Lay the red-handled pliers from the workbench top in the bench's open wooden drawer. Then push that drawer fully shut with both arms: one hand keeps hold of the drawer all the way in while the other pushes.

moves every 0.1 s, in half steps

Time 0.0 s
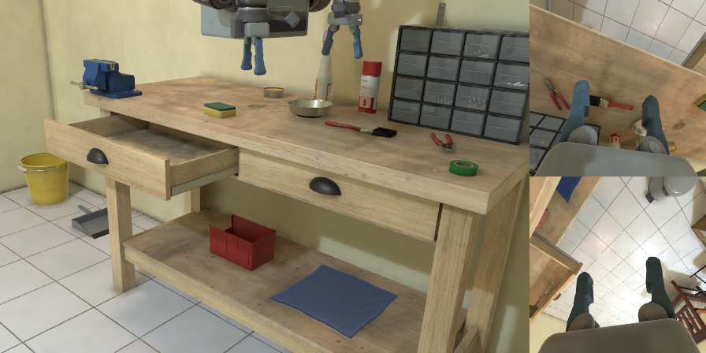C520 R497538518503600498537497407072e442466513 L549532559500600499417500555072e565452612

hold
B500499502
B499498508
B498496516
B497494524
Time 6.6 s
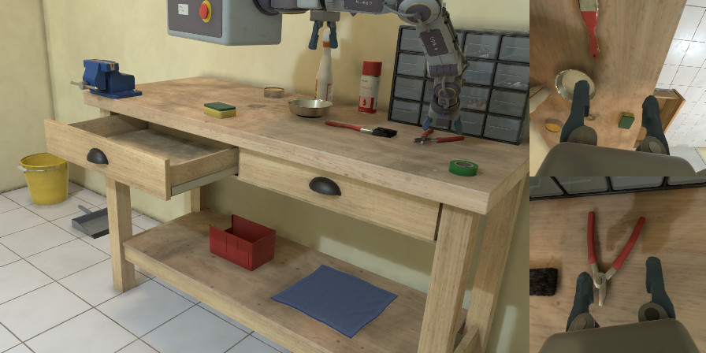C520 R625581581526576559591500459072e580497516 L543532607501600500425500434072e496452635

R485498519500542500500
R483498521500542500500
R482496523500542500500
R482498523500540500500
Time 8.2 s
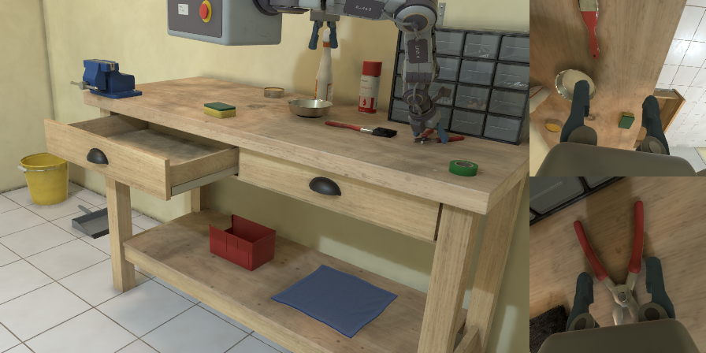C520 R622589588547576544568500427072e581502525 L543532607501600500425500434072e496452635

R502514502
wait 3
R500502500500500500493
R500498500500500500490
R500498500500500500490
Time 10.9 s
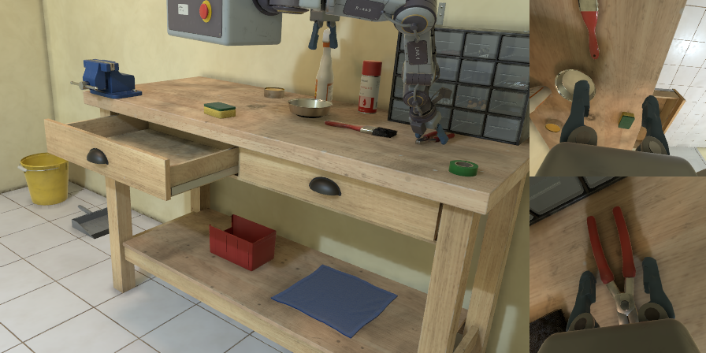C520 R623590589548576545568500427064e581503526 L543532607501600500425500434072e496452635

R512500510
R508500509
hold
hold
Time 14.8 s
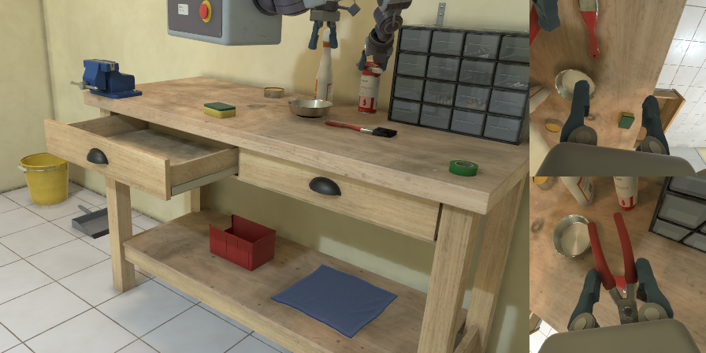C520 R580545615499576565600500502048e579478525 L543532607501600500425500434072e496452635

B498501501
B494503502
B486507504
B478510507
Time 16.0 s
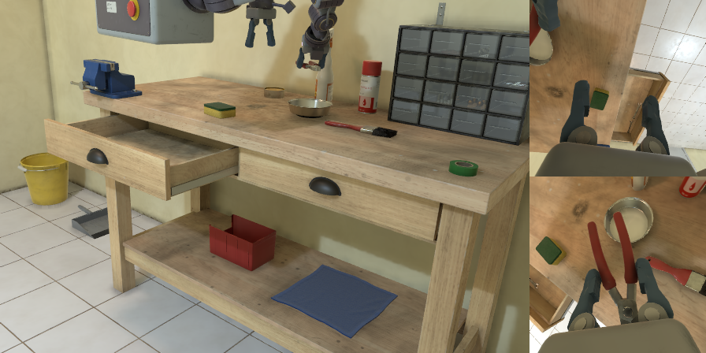C520 R531545614493576565599500511048e539478524 L495532603501600500432500427072e446452626

B436530521
B435530522
B435530521
B436530521
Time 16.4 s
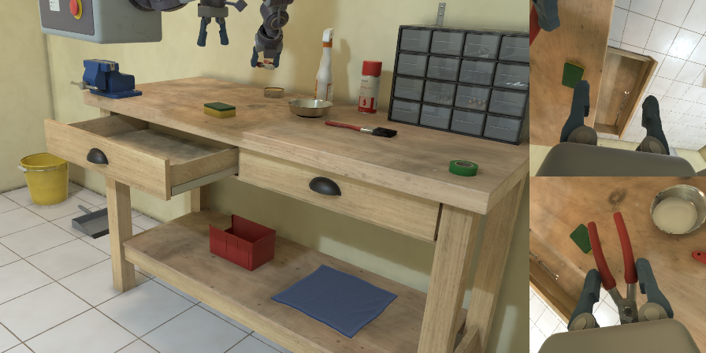C520 R498546611489576564599500517048e512478522 L463532597501600500436500423072e412452617

B438529520
B440528520
B443526519
B448525517
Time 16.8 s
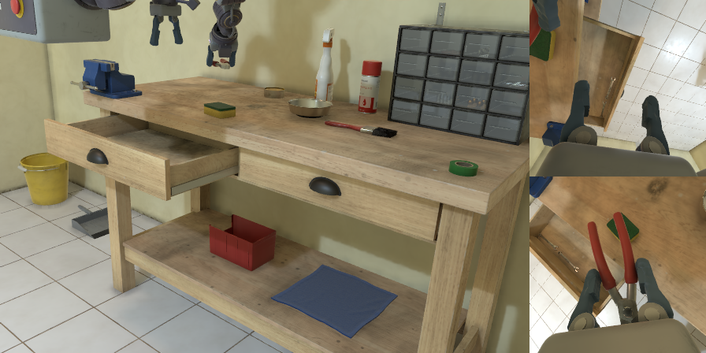C520 R467546606485576564597500523048e486478518 L433532590501600500441500419072e381452607

B453523515
B458520514
B464517512
B471514509
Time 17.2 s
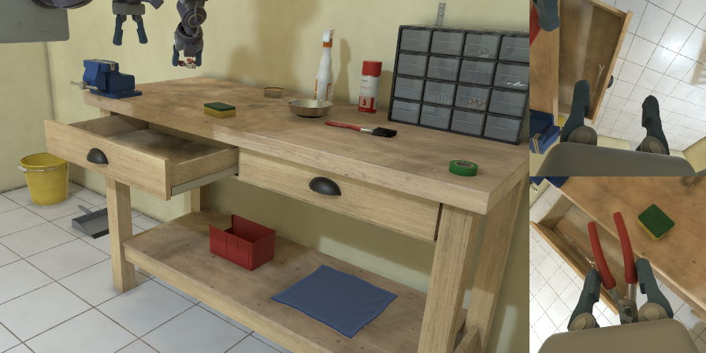C520 R446546601482576563596500527048e468478514 L412532584501600500445500417072e360452599

B478510507
B485507505
B492504503
hold
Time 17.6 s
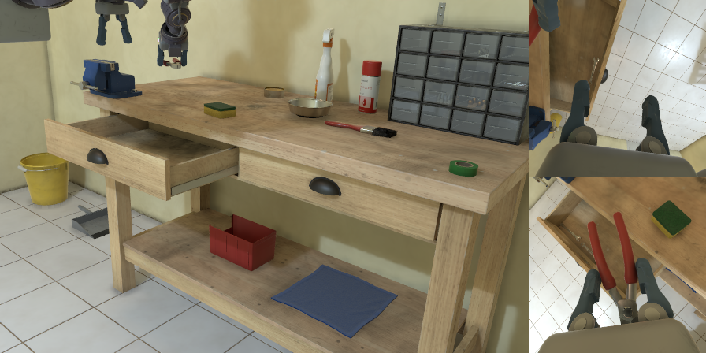C520 R437546599481576563596500529048e461478512 L404532581501600500446500416072e351452596

hold
hold
hold
hold
R500502500 L500504500
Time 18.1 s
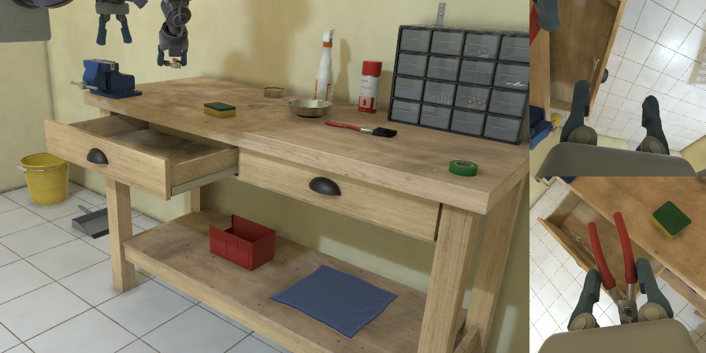C520 R438546599481576563596500529048e462478512 L404532581501600500446500416072e352452596

R500512500e500512500 L500512500e500512500
R500526500e500526500 L500526500e500526500
R500540500e500542500 L500542500e500542500
R500552500e500552500 L500554500e502552502
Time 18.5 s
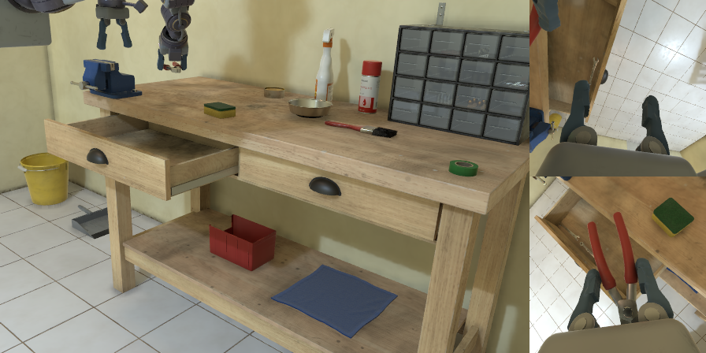C520 R438549599481576563596500529048e462481512 L404536581501600500446500416072e352455596

R500562500e500558502 L500564500e504558501
R500560500e500558502 L500562500e502558502
R500556500e500556500 L500558500e500556500
R500556500e500556500 L500556500e500556500
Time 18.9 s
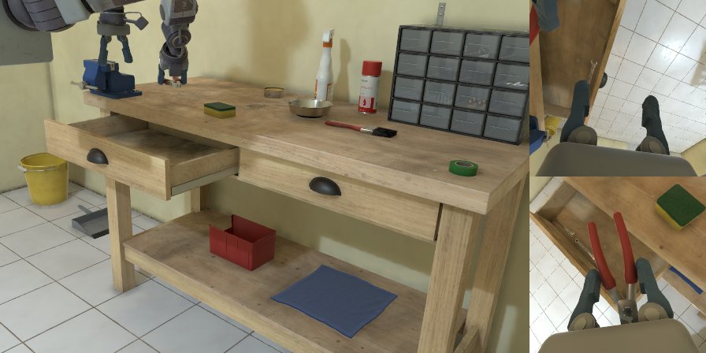C520 R438559599481576563596500529048e462491513 L404546581501600500446500416072e352465596

R502554500e500554498 L500552500e500554500
R502554500e500554500 L500552500e500554500
R500552500e500554498 L500552500e500554500
R500552500e500554498 L500554500e500554500
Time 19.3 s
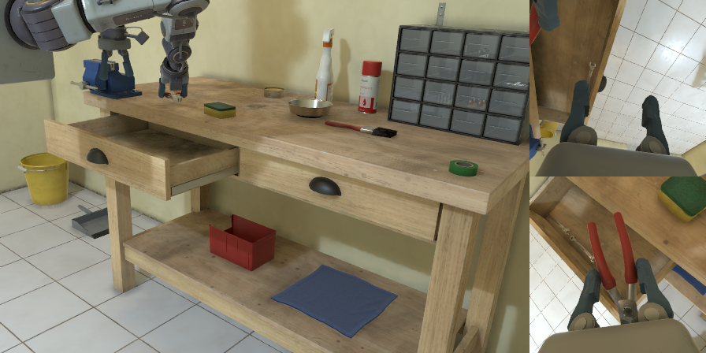C520 R438568599481576563596500529048e462500513 L404554581501600500446500416072e352474596

R500552500e500554498 L500554500e500554500
R500552500e500554498 L500554500e500554500
R500552500e500554498 L500554502e500554500
R500552500e500554498 L500554500e500554500
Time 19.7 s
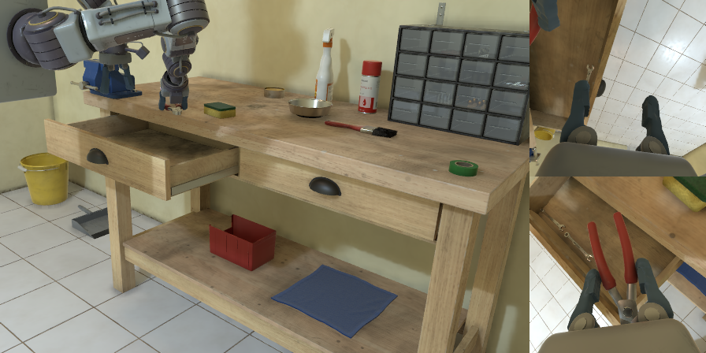C520 R438578599481576563596500529048e462509513 L404564581501600500446500416072e352483596

R500552500e500554500 L500554500e500554500
R500548500e500550498 L500548500e498552498
R500538500e499546496 L500538500e495546497
R500524500 L500524500e495530497
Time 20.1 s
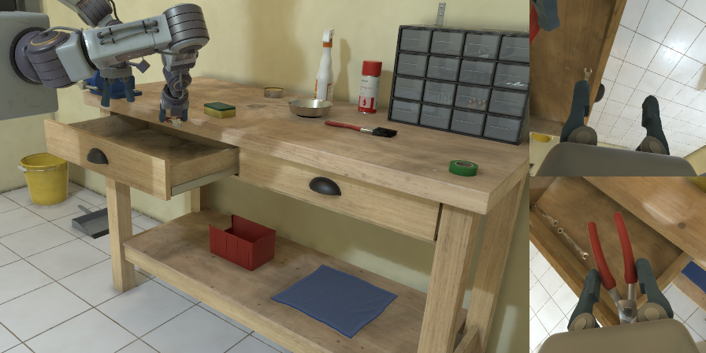C520 R438586599481576563596500529048e462518512 L404573581501600500446500416072e352491596

hold
L502504502
hold
hold
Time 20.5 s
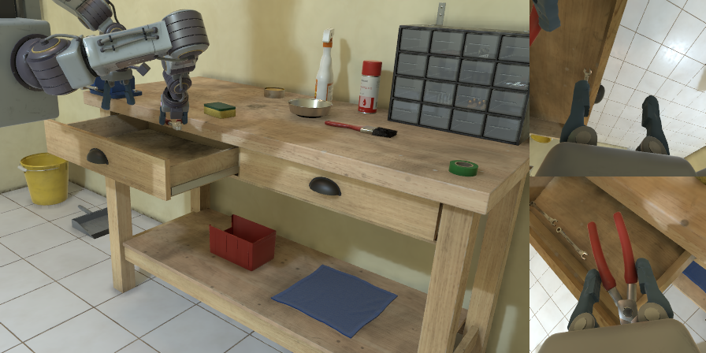C520 R438587599481576563596500529048e462519512 L404574581501600500446500416072e351493595

hold
R496518511500502500500
R488538524
R481564540500504500500
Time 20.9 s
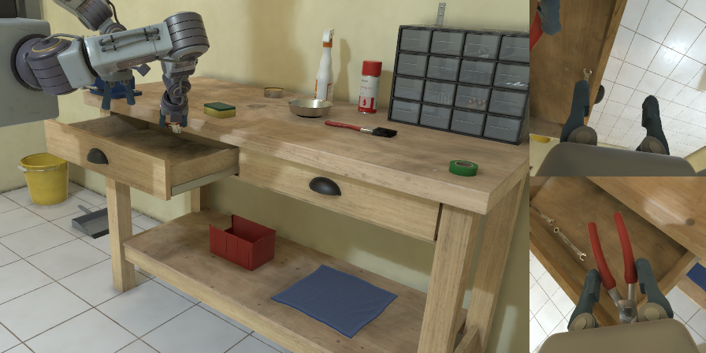C520 R437591602482576563596500528048e461521515 L404574581501600500446500416072e352493595

R474584551500506500500
R474598557
R474606561
R478610561502504500500
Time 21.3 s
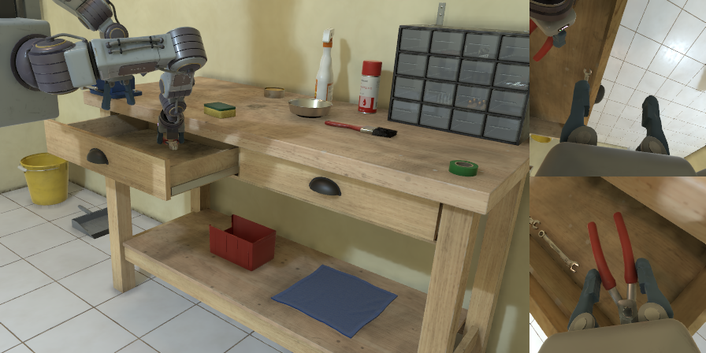C520 R433607611483576563597500526048e459529528 L404574581501600500446500416072e352493595

R480608558
R482596550
R487578541 L498504500500500498484
R491558530 L484520503499506494500
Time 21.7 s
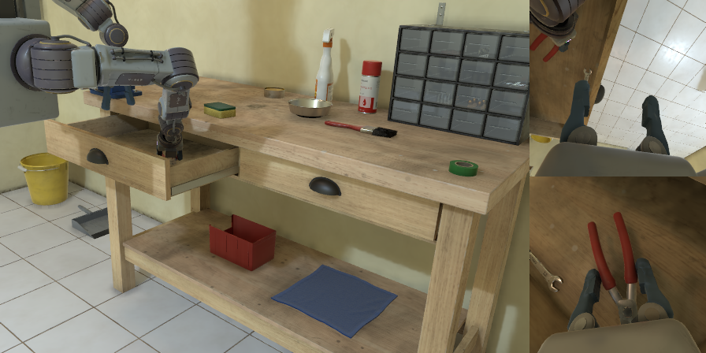C520 R430623620484576563597500524048e453541539 L404574581501600500446501416072e351493596

R494544521 L471542507498512486500
R495534517 L453564512496520476500
R495526515 L444578516494524468500
R498516511 L440582517492526465500
